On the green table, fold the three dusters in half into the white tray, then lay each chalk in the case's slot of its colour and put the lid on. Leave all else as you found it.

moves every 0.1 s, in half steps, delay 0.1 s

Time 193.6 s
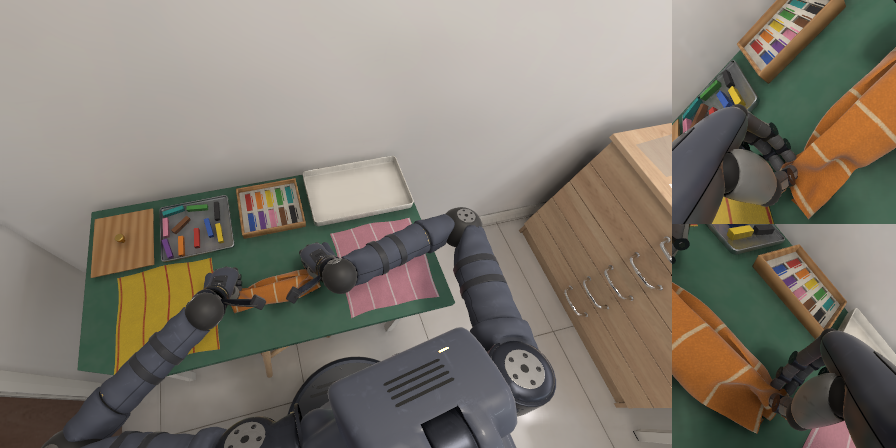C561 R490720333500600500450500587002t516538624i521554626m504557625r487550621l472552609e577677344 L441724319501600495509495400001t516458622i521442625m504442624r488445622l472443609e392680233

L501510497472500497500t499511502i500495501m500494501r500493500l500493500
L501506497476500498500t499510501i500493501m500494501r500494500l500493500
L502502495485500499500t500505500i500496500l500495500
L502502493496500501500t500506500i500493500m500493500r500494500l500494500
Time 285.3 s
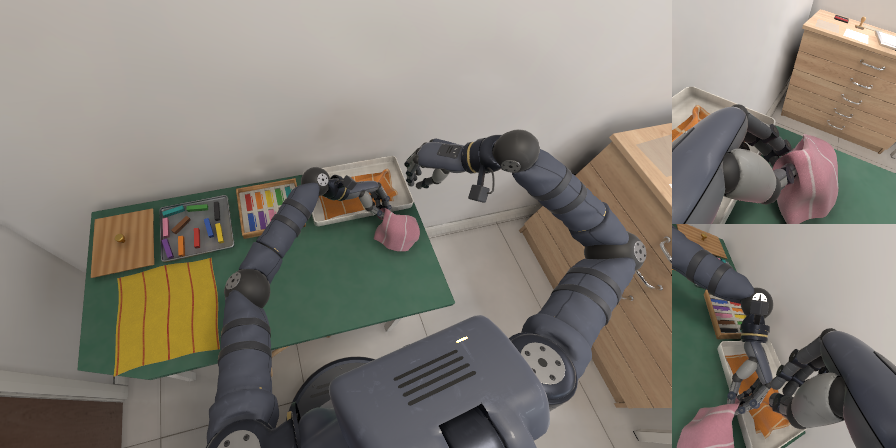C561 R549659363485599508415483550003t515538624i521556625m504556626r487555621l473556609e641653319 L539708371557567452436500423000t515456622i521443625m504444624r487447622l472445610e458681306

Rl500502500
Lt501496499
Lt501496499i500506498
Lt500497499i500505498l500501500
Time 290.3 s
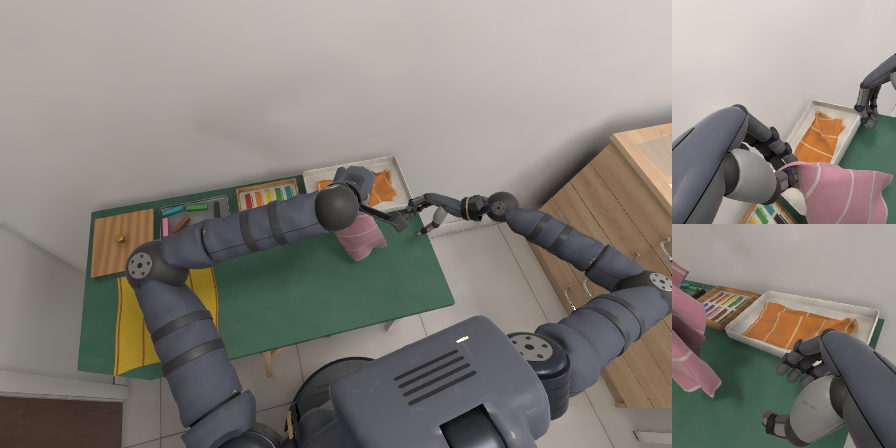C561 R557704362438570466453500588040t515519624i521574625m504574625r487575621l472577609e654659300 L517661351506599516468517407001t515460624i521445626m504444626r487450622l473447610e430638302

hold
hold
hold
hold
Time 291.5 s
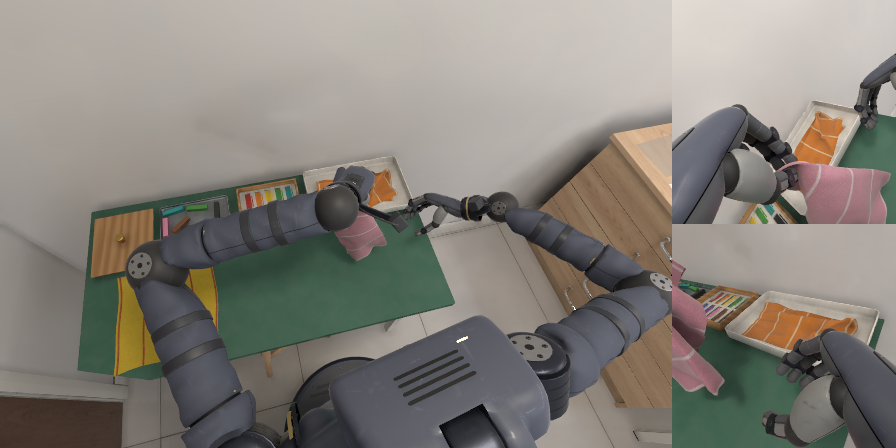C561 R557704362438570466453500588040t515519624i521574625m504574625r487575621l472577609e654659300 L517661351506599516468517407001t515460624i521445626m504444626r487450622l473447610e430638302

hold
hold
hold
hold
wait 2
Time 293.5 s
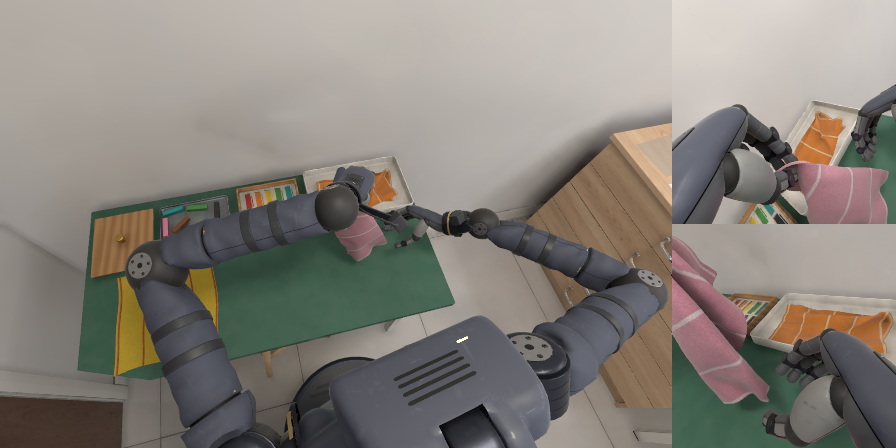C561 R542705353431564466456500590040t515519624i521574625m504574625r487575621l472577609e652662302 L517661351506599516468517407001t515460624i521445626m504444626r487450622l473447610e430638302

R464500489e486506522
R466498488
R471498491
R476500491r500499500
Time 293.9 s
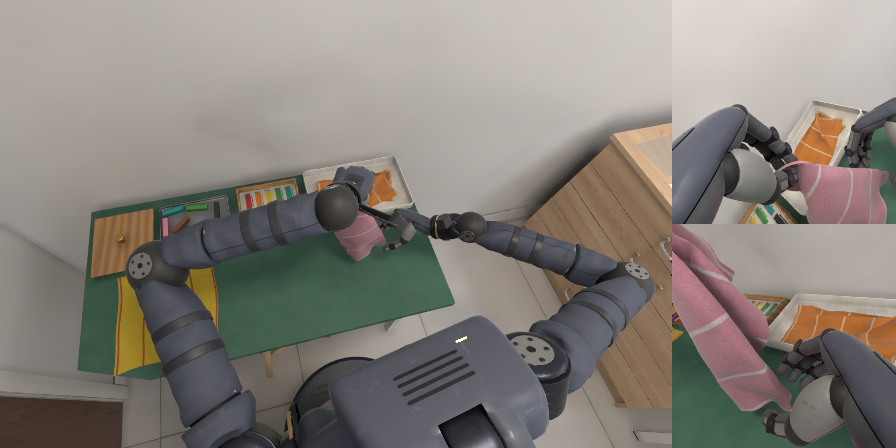C561 R535705350431564466456500590039t515520624i521574625m504574625r487575621l472576609e649664306 L517661351506599516468517407001t515460624i521445626m504444626r487450622l473447610e430638302

R481500494i500499500m500499500
R486500496
hold
hold
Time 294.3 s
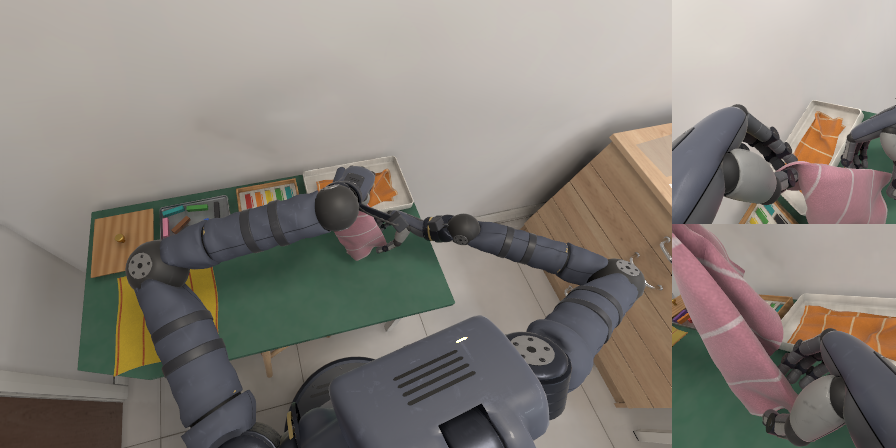C561 R531705349431564466456500590038t515520624i521573625m504573625r487574621l472576609e647666308 L517661351506599516468517407001t515460624i521445626m504444626r487450622l473447610e430638302

hold
Rt500501500r500497500l500497500
Rt500507499i500497500m500498500
Rt500501500i499500500m500499500
Rt501507499i500496499m500497499
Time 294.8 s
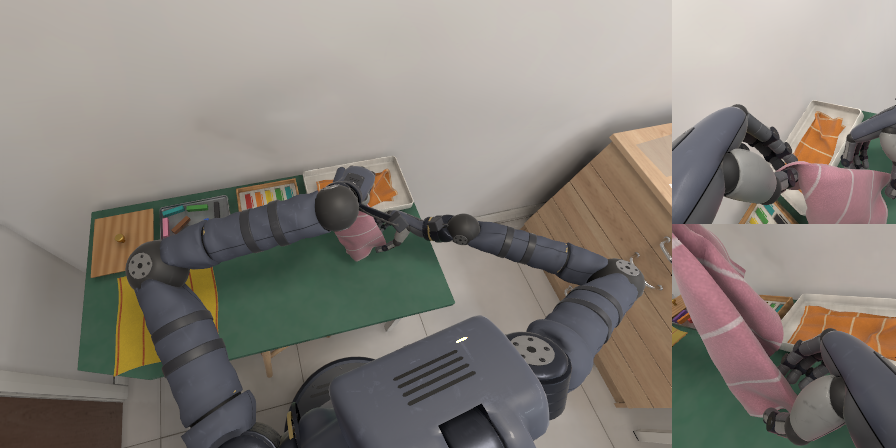C561 R531705349431564466456500590033t515523624i521572625m504572625r487571621l472574609e647666309 L517661351506599516468517407001t515460624i521445626m504444626r487450622l473447610e430638302

Rt500499501i500499500m500499500
Rt500504500i500498500m500499500
Rt500500501i500499501m500498501r500497500l501496500
Rt500503499i500499500m500499500
Rt500509498i500496499m500497499
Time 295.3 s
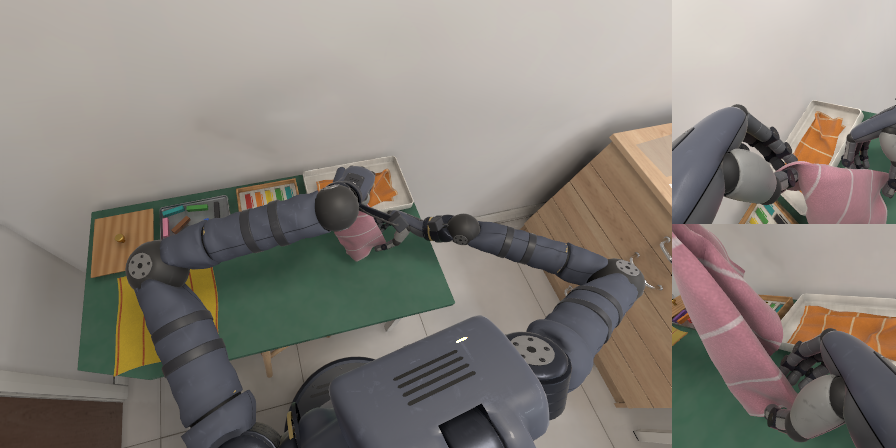C561 R531705349431564466456500590029t515526624i521570625m504570625r487570621l472573609e647666309 L517661351506599516468517407001t515460624i521445626m504444626r487450622l473447610e430638302

Rt500502500i500499500m500499500
Rt500504500i500497500m500498500r500497500l500497500
Rt500498502m500496501
Rt500501500i500499500m500499500r500496500l500496500
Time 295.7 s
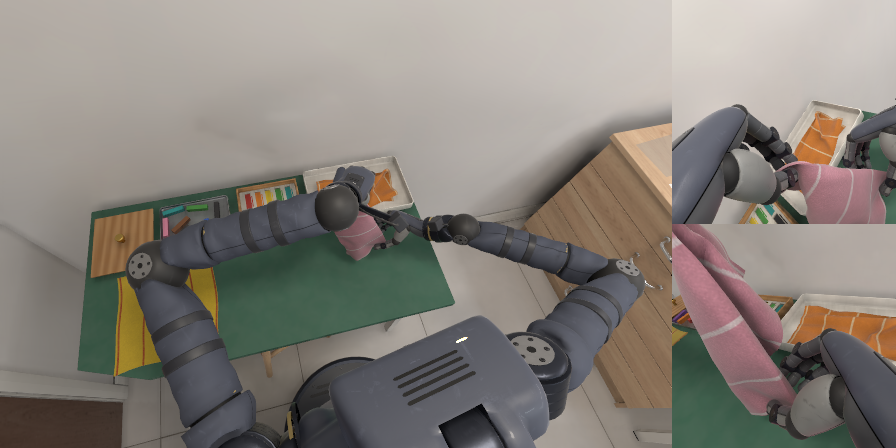C561 R531705349431564466456500590022t515530624i521567625m504568625r487567621l473569609e647666309 L517661351506599516468517407001t515460624i521445626m504444626r487450622l473447610e430638302

Rt501509498i500496499m500497499r500496500l500496500
Rt501516495i500492498m500496498r500496500l500496500
Rt501512497i500493499
Rt501508497i500495499m500497499r500498500l500498500
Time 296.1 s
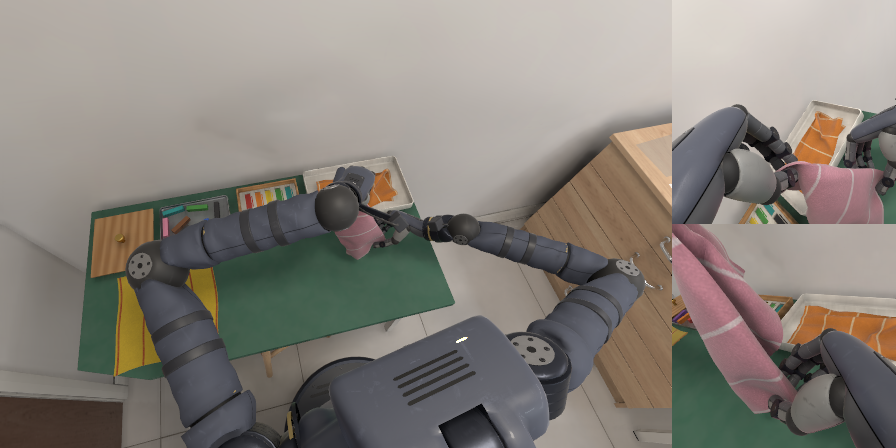C561 R531705349431564466456500590009t516539622i521562624m504564624r487562621l473564609e647666309 L517661351506599516468517407001t515460624i521445626m504444626r487450622l473447610e430638302

Rt500504499i500497500m500497500r500498500l500498500
Rt500504498i500497499r500498500l500498500
Rt500504499i500496499m500498500r500498500l500498500 L500502500
Rt500505499m500498500r500498500l500498500
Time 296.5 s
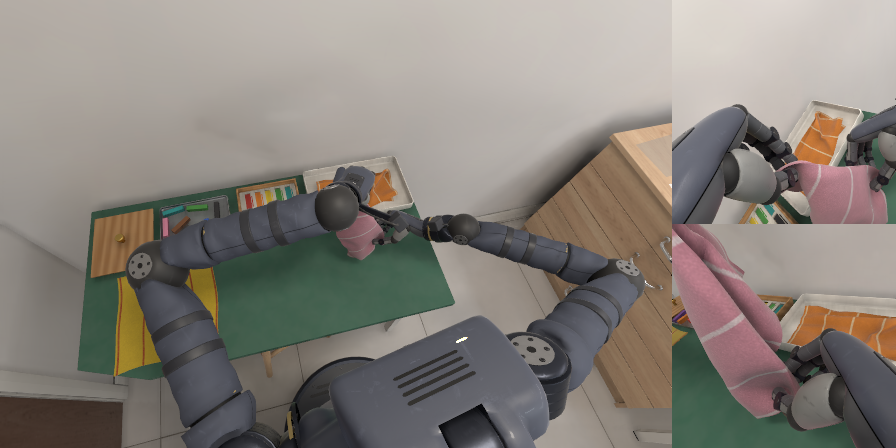C561 R531705349431564466456500590000t516544621i521558624m504560624r487560621l473561609e647666309 L517661351506599516468517407001t515460624i521445626m504444626r487450622l473447610e430638302

Ri500496499 L500504500
Rt500506498i499495499m500498500r500498500l500499500 L500504500
Ri499494498m500497499r500498500l500498500 L500506500
Rt500506497 L499506498e497494497
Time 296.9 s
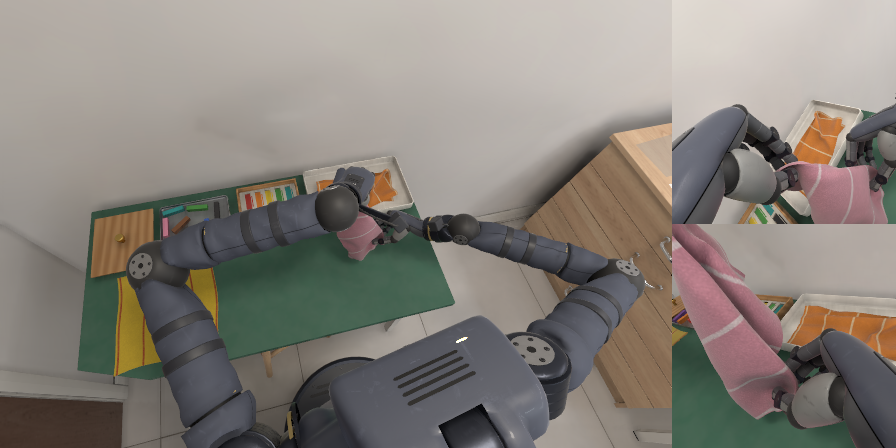C561 R531705349431564466456500590000t516545621i521559624m504559624r487558621l472559609e647666309 L517662351506599516468517407001t515460624i521445626m504444626r487450622l473447610e430639302

Ri500493498 L499506498e497494497
Rr500499500 L500504500e500500500
L500504500e498506501
hold
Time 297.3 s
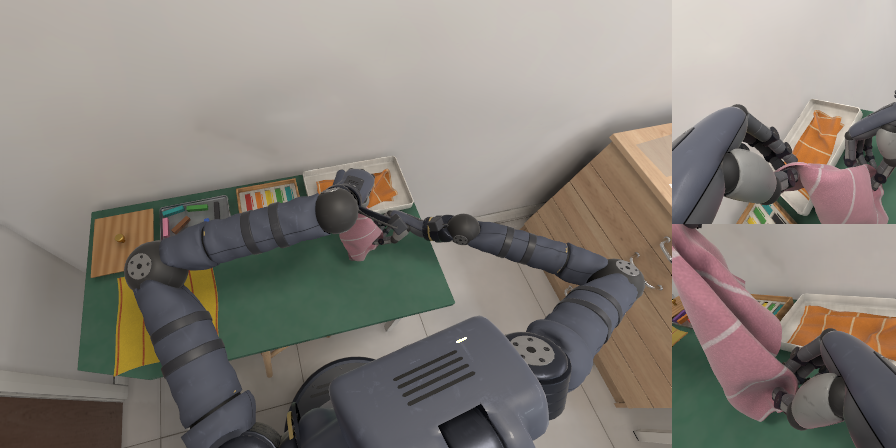C561 R531705349431564466456500590000t516545621i521558624m504558624r487556621l472558609e647666309 L517663351506599516468517407001t515460624i521445626m504444626r487450622l473447610e429638302

Rt501507498
hold
Rm501497499
Rt501508497r500499500l500499500
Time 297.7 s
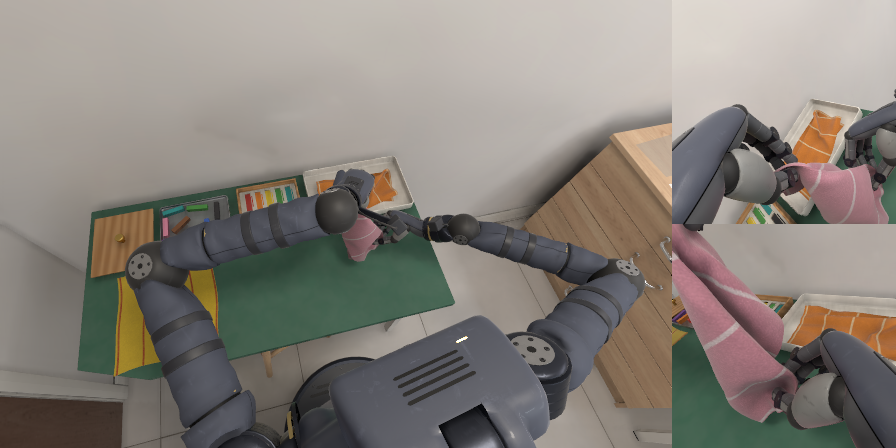C561 R531705349431564466456500590000t516545621i521558625m504558624r487555621l472558609e647666309 L517663351506599516468517407001t515460624i521445626m504444626r487450622l473447610e429639302

hold
Ri500493498m500497499
hold
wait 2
L498500501
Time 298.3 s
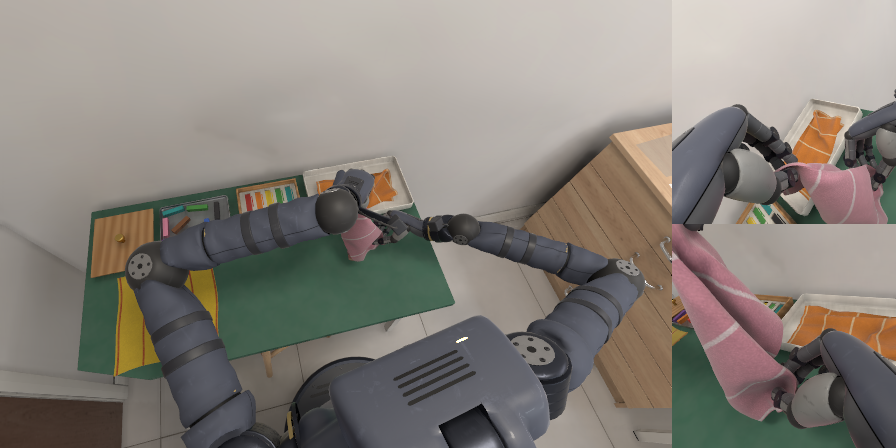C561 R531705349431564466456500590000t516545622i521558625m504558624r487554621l472557609e647666309 L517663351506599516468517407001t515460624i521445626m504444626r487450622l473447610e429639302

R501498502
R503498503 L498500501
R506498504 L496500501
R508496506501500497500 L495502504500498500500
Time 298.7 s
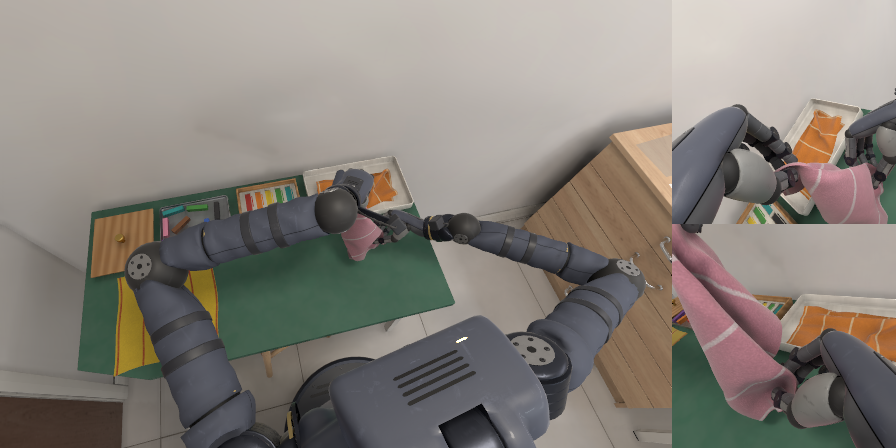C561 R532705350431564466456500590000t516545622i521558625m504558624r487554621l472557609e647666308 L517664352506599516468517407001t515460624i521445626m504444626r487450622l473447610e429639302

R509494507502500495500 L495502504
R510494509 L493502505
R510494511503500497500 L491502505500498500500
R510492511502500495500 L493502505
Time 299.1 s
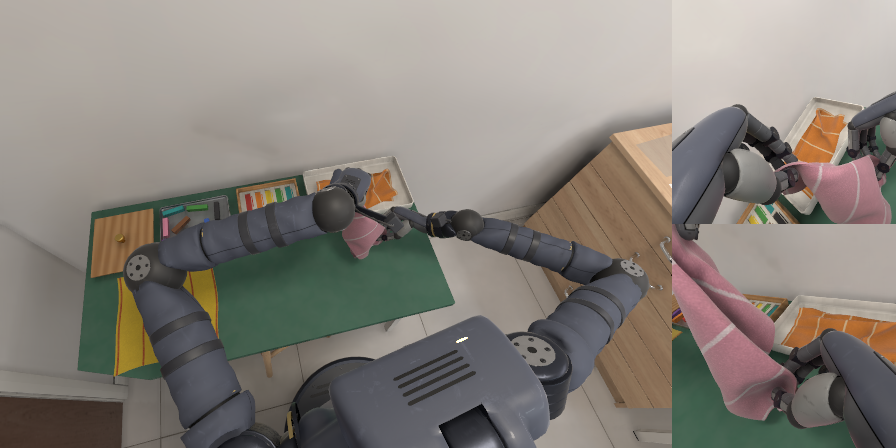C561 R534704352433566467456500590000t516545622i521558625m504558624r487554621l472557609e648665308 L516664353506599516469517406001t515460624i521445626m504444626r487450622l473447610e429639301

R513490512504500492500 L494502506498498501500
R513490514504500492500 L492504507497496499500
R514490516503500490500 L490506508
R516490516505500490500 L490506508498496501500
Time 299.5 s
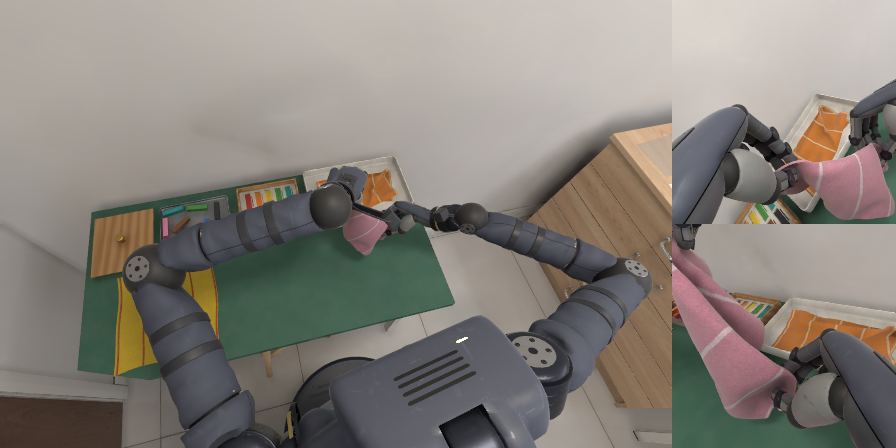C561 R537702355436571469456500590000t516545622i521558625m504558624r487554621l472557609e648663308 L514665354506599515471516406001t515460624i521445626m504444626r487450622l473447610e428640301

R516488516507500489500 L490506508498496501500
R516488516507500489500 L492508507497496499500
R514488516504500488500 L490510508497494499500
R513486519506500487500 L491512510497494499500
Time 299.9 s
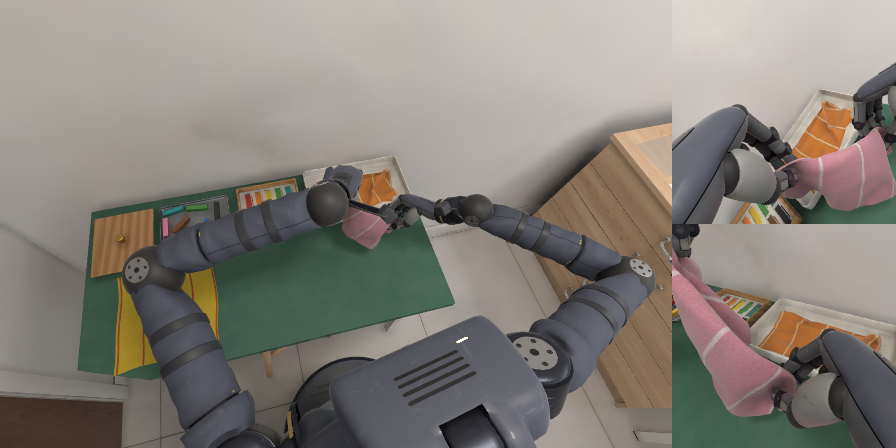C561 R541700358443577472456500590000t516545622i521558625m504558624r487554621l472557609e648662308 L512667356506599513474514404001t515460624i521445626m504444626r487450622l473447610e427641301

R513486519506500487500 L491514510497494499500
R515486518508500487500 L491514510496492499500
R515488518507500485500 L493514509496492499500
R512488517507500485500 L494516508497494499500
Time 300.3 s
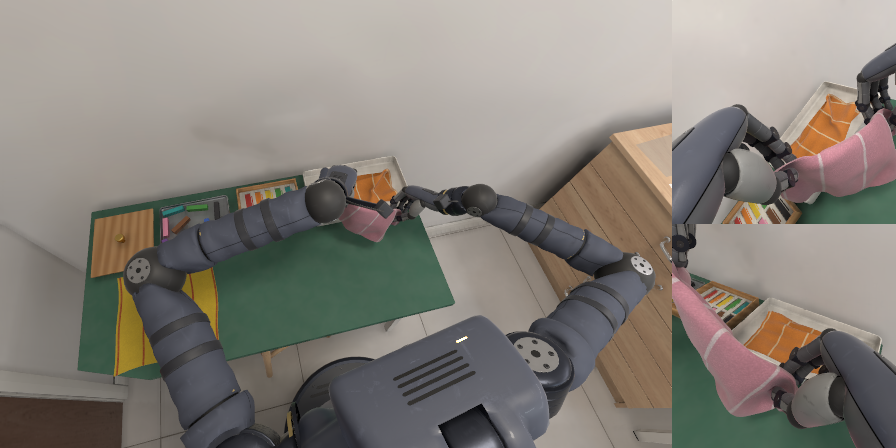C561 R544697363451584476456500590000t516545622i521558625m504558624r487554621l472557609e648660310 L510670358506599511480511403001t515460624i521445626m504444626r487450622l473447610e427642301

R510488518507500485500 L493518511497494499500
R510486518507500485500 L493520511496492499500
R510488518507500485500 L495520510496492499500
R510488518507500485500 L497520510496492499500
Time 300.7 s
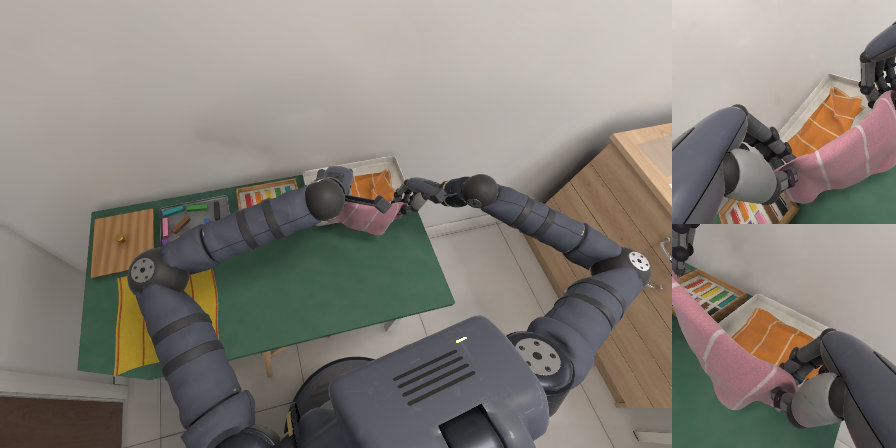C561 R547694367461590481456500590000t516545622i521558625m504558624r487554621l472557609e646659312 L508674360506600508485509402001t515460624i521445626m504444626r487450622l473447610e428644301

R510488516507500485500 L497522510496492499500
R507490514507500485500 L496522508497492499500
R505490515507500485500 L496522508497492499500
R505490513508500487500 L499520509496492499500
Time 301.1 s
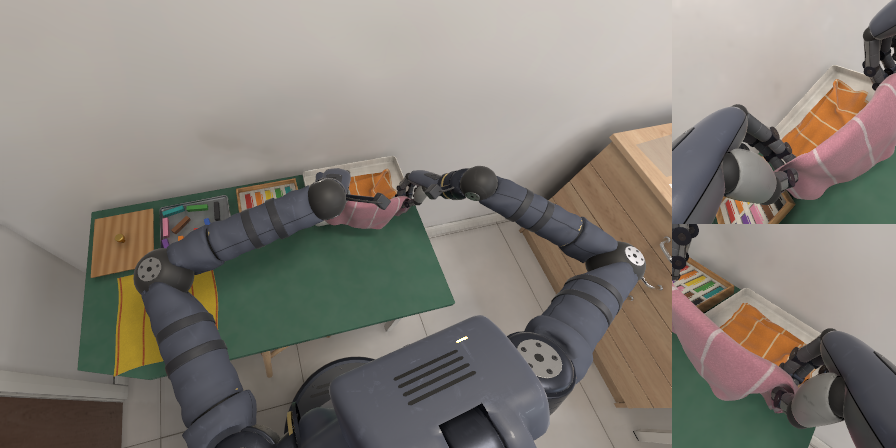C561 R550692371472595486456500590000t516545622i521558625m504558624r487554621l472557609e644659315 L508679362506600506491506401001t515460624i521446626m504444626r487450622l473447610e429647302

R505490513508500487500 L499520509496492499500e508504506
R506492513506500487500 L501520508497492499500e506502504
R504492511506500487500 L500520506497494499500
R501492510506500487500 L500518506498494501500
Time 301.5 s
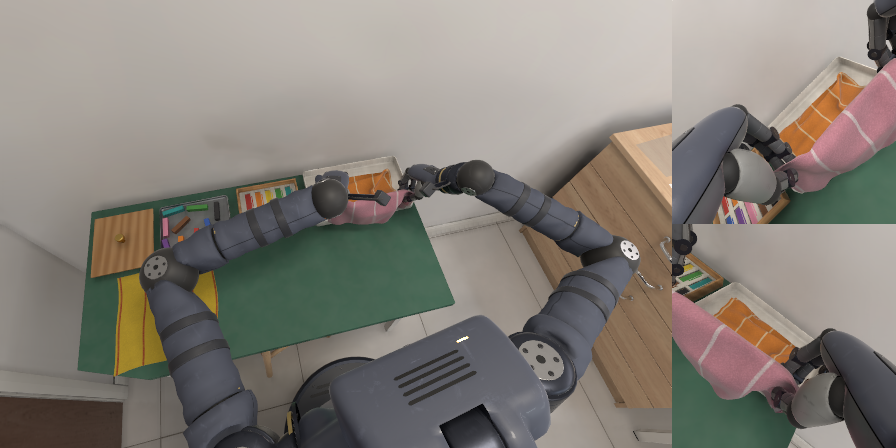C561 R551691374482598491456500590000t516545622i521558625m504558624r487554621l472557609e642658318 L508683364507600503497503400001t515460624i521446626m504444626r487450622l473447610e430648303

R501494510505500490500 L500516506498494501500
R503496508503500490500 L500514506497496499500
R502494506504500492500 L500512506497496499500
R500494506504500494500 L501510504497496499500
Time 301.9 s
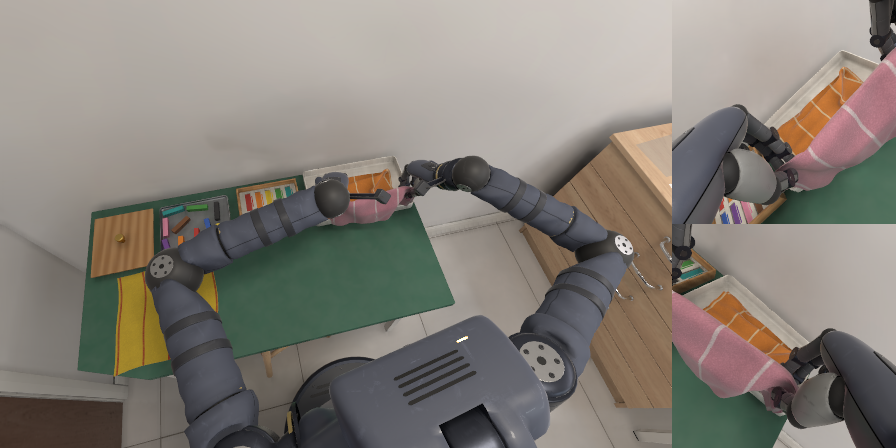C561 R552689376489599495456500590000t516545622i521558625m504558624r487554621l472557609e639657321 L508687365507600501501501400001t515460624i521446626m504444626r487450622l473447610e432650304

R501496504502500495500 L501508502498496501500
R501498502502500495500m500497499 L501504502
L501502502
hold
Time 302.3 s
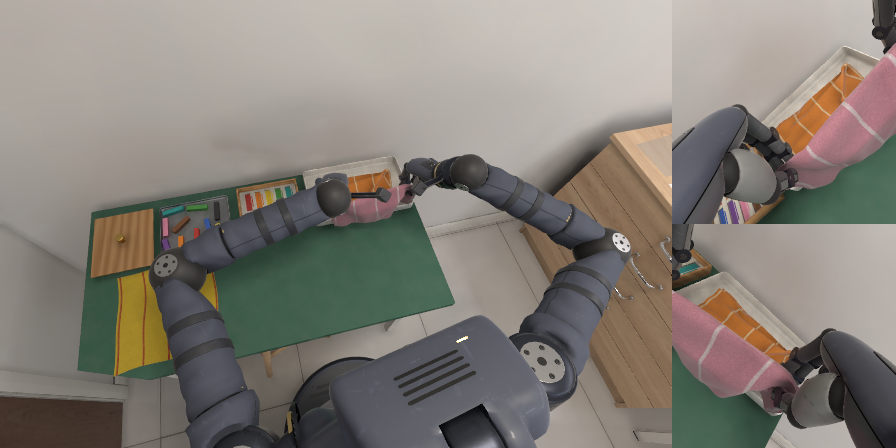C561 R552689377493600497456500590000t516545622i521558625m504558624r487554621l472557609e638657322 L508688366507600500503500400001t515460624i521446626m504444626r487450622l473447610e433650305

Ri499492497m500497499
hold
Rl500499500
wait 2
R501506502 L500506500
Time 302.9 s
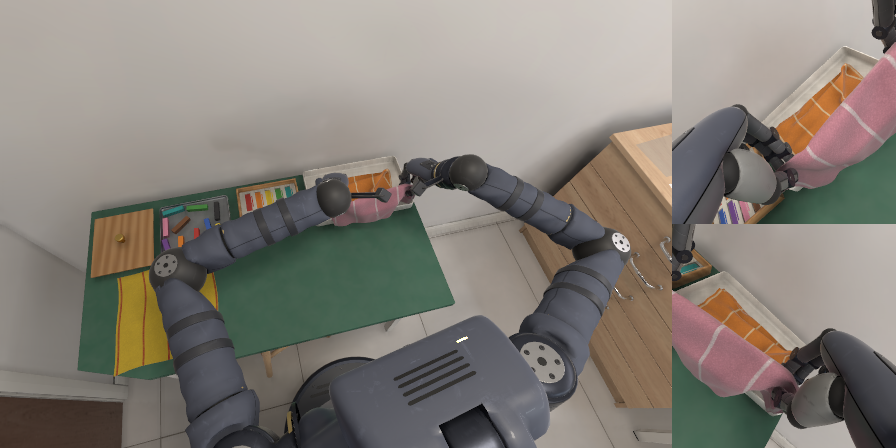C561 R552689377493600497456500590000t516545622i521558625m504558624r487554621l472556609e638657322 L508689366507600500503500400001t515460624i521446626m504444626r487450622l473447610e433651305

R501512502 L500512500
R499518503 L498520501
R499524503 L499524503
R499528504 L498528505
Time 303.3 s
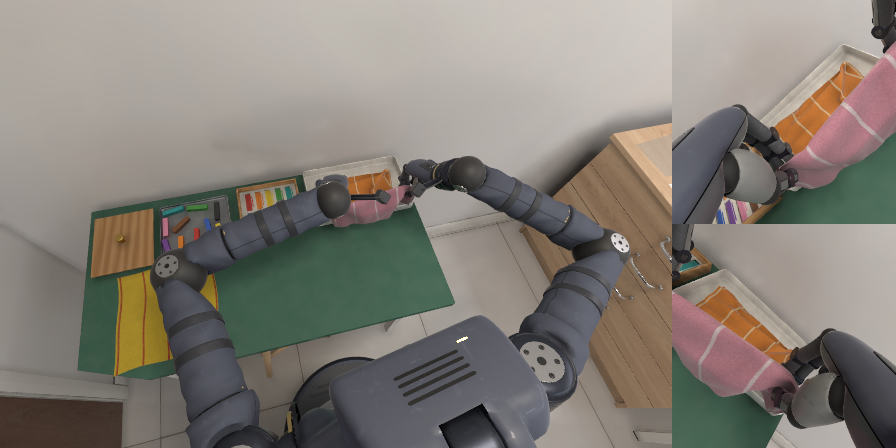C561 R552691377493600497456500590000t516545622i521558625m504558624r487554621l472556609e638658322 L508691366507600500503500400001t515460624i521446626m504444626r487450622l473447610e433652304

R499530509 L498530507
R496530514 L496530512
R496528518 L494528519
R494522525 L492522526499500498500
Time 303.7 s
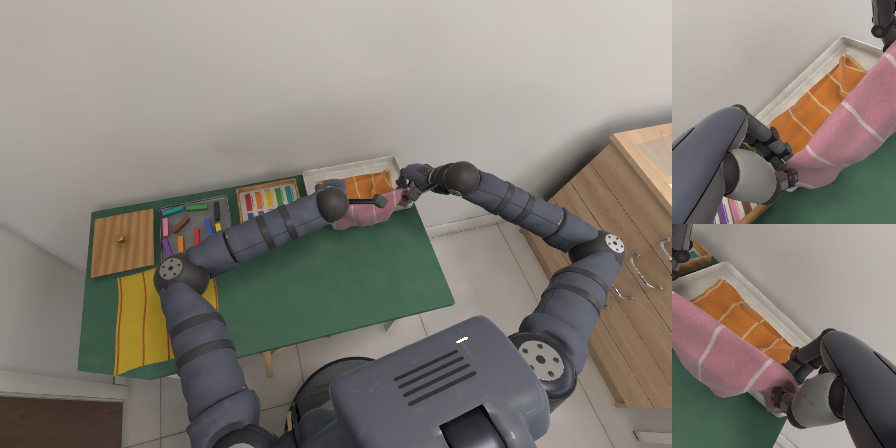C561 R552698379493600497456500590000t516545622i521558625m504558624r487554621l472556609e637660322 L507698368507600500503500400001t515460624i521446626m504444626r487450622l473447610e433656304

R493516530 L491516529
R492514530499500498500 L492514530498500501500e511496507
R492514530e484502514 L492514530
R492512532498500501500 L492512532
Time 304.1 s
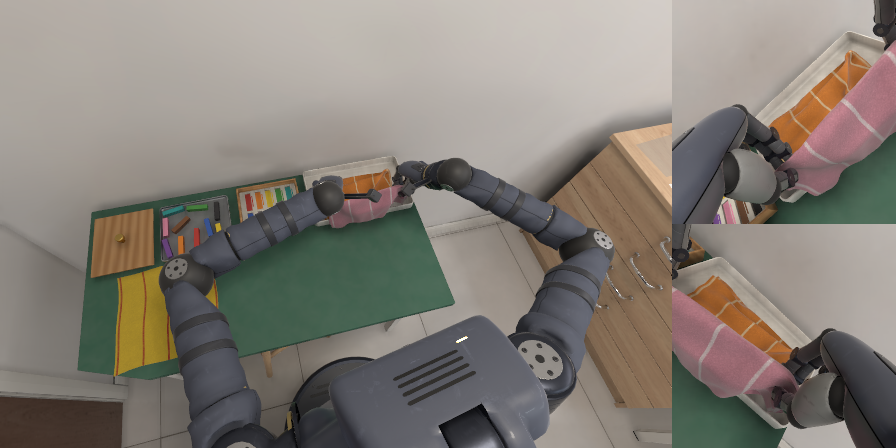C561 R550702385494600496456501590000t516545622i521558625m504558624r487554621l472556609e634662325 L505702374507600499503499400001t515460624i521446626m504444626r487450622l473447610e435657305

R494512532 L492512530
R493514530 L492514530499500498500
R492514530499500498500 L492514530497500499500
R492516530 L493516530
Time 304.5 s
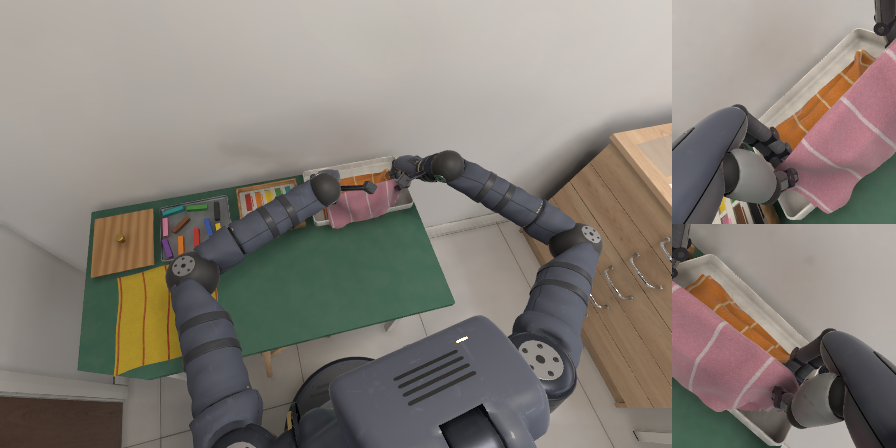C561 R549705392494600495456502590000t516545622i521558625m504558624r487554621l472556609e630663328 L504705381507600498503498400001t515460624i521446626m504444626r487450622l473447610e437658306

R493516530497500499500 L493516530498500501500
R493516530497500499500 L492516530498500501500
R492516530497500499500 L492516530497500499500
R492516530 L491518529497500499500
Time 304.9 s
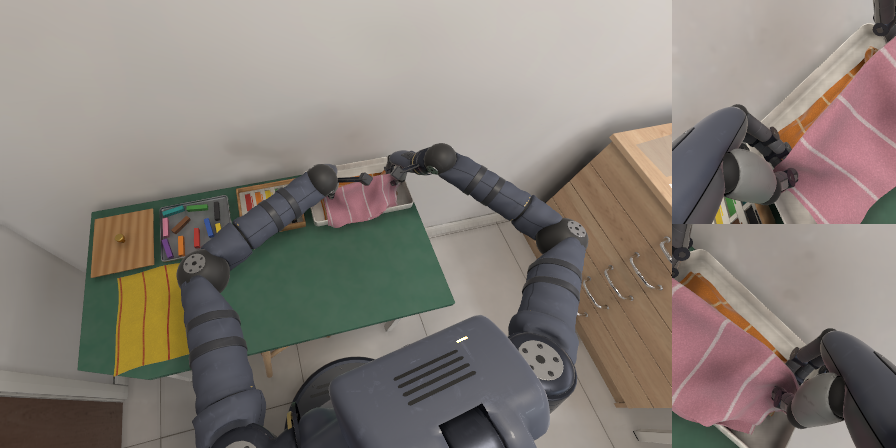C561 R547709399495600493456504590000t516545622i521558625m504557624r487554621l472556609e624664331 L502708388507600496503496400001t515461624i521446626m504444626r487450622l473447610e442660308

R492516530499500498500 L493518528498500501500
R493516528497500499500 L493518528498500501500
R495518527497500499500 L493518528498500501500
R493520528 L493518528498500501500
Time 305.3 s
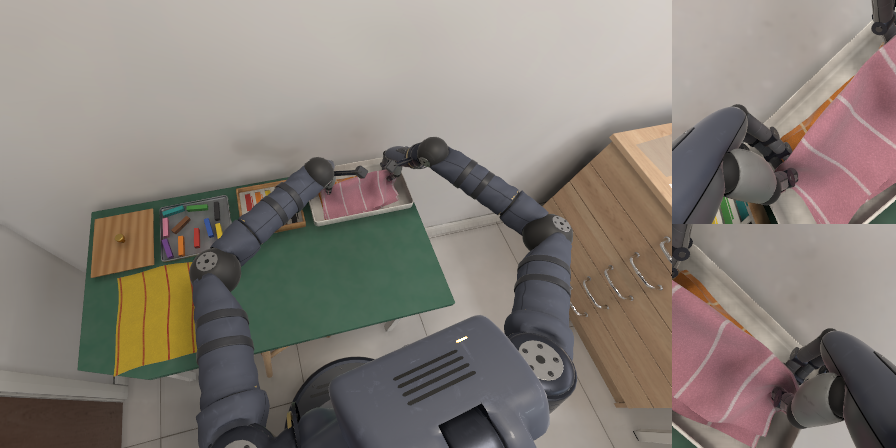C561 R545712406496599491456507589000t516545622i521558625m504557624r487554621l472556609e618666334 L500713394507600494503493400001t515461624i521446626m504444626r487450622l473447610e447661309

R493520528497500499500 L493520528497500499500
R494520525 L495520527497500499500
R494518525499500498500 L494520525498500501500
R493518522499500498500 L495516521498500501500
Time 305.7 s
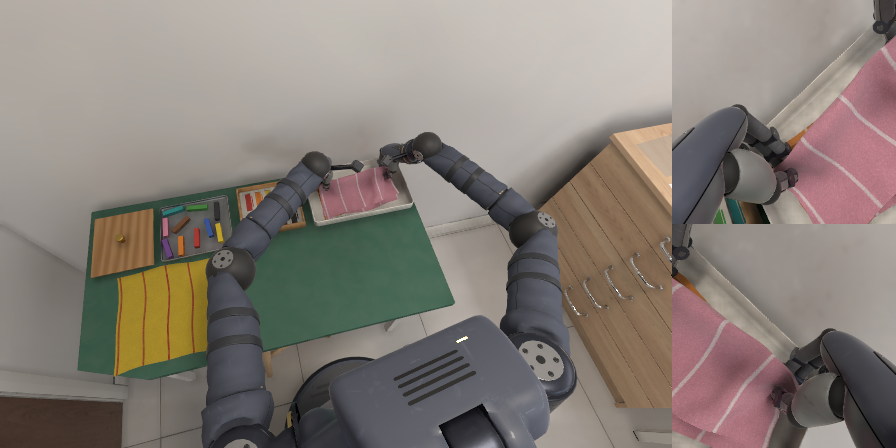C561 R544717412497599489456509589000t516545622i521558625m504557624r487554621l472556609e612667337 L499717401508599491502491400001t515461624i521446626m504444626r487450622l473447610e454663311

R495514517 L496514518
R496510512 L496510514
R497508510500500500500 L497508510
L499504504500500500500
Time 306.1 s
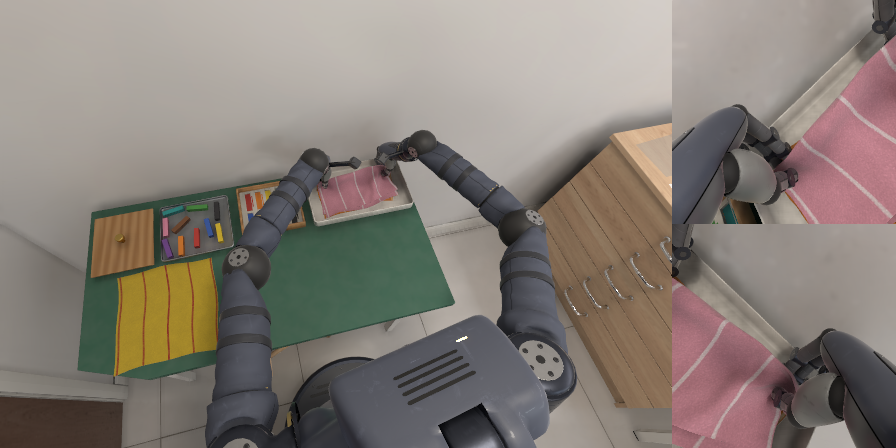C561 R543720416497599488456510589000t516545622i521558625m504557624r487554621l472556609e607668339 L498720405507599490502490401001t515461624i521445626m504444626r487450622l473447610e460664312

R501500502
hold
hold
R500500500 L498500501
R499502503t500503499i500495499m500499500r500502500l500502500 L499500503t500501501i500499500m500499500r500497500l499498500
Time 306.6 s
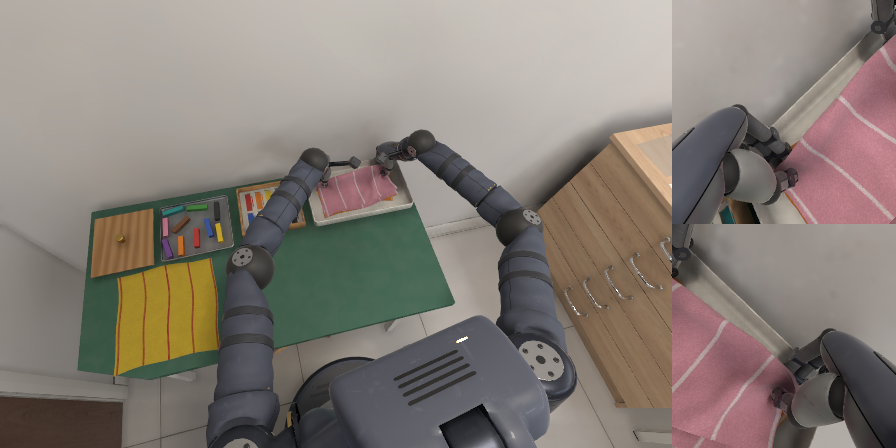C561 R543721417497599488456510589000t516545622i521558625m504557624r487554621l472556609e606668339 L498721405507599490502490401001t515461624i521445626m504444626r487450622l473447610e462664312

Rt499494501i500500499m500502500r500505500l500506500 L501500504t500505501i500495500m500496500r500493500l500495500
R499500503t499487503i500504501m500505501r500508500l500508500 L501500504t500505500m500497500r501493500l500492500
R499498504t499484503i500508501m500507501r500509500l500507500 L499500504t500509500i500491500m500493500r501491500l500489500
R498496507503500501500t499490502i500506501m500504501r500505500l500505500 L498498505503500501500t500503500i500497500m500498500r500494500l500494500
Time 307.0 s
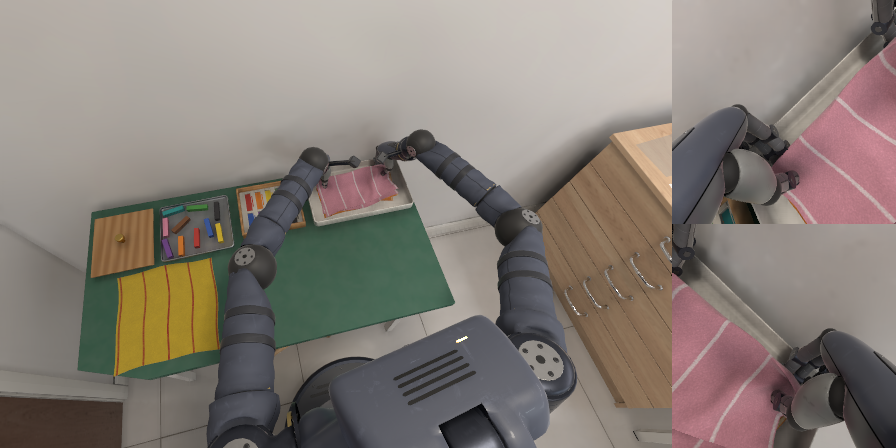C561 R543721417498599488456510589004t516539623i521558625m504559625r487559621l472561609e605668339 L498721406508599490502490401008t515464625i521442625m504441625r487444622l473443609e463664313

R498496505t500492500i500506500m500506500r500506500l500507500 L498496505t500508500i500492500m500493500r500492500l501493500
R499496503t500498500i500502500m500502500r500502500l500504500 L497494503502500499500t500503500i500498500m500497500r500495500l500496500
R499492504503500501500t500496500i500503500m500504500r500504500l500504500 L499492504504500499500t500506500i500495500m500495500r500494500l500494500
R499488504t500498500 L498488505504498501500
